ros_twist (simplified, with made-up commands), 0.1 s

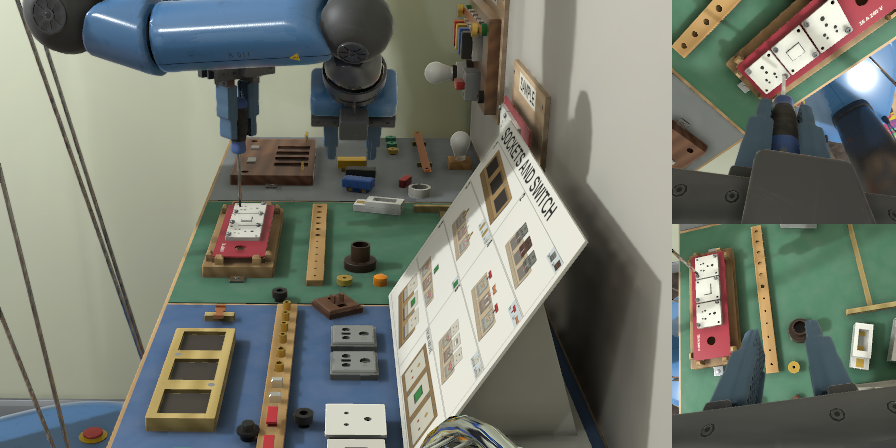R 509 -175 180, 0 67 -75, 100 0 -1, 37. L 356 7 155, 0 0 -100, -76 -65 0, 22. Base. Camera 487 -1382 510, 0 94 -34, 100 0 1

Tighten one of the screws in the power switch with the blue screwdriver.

right_twist: {linear: {x: 0.000, y: 0.000, z: 0.000}, angular: {x: 0.00, y: 0.00, z: 0.00}}
right_gripper: {position: 0.037}
left_twist: {linear: {x: 0.034, y: -0.004, z: -0.005}, angular: {x: 0.00, y: 0.00, z: 2.08}}
left_gripper: {position: 0.000}
cmd_vel: {linear: {x: 0.000, y: 0.000}, angular: {z: 0.00}}
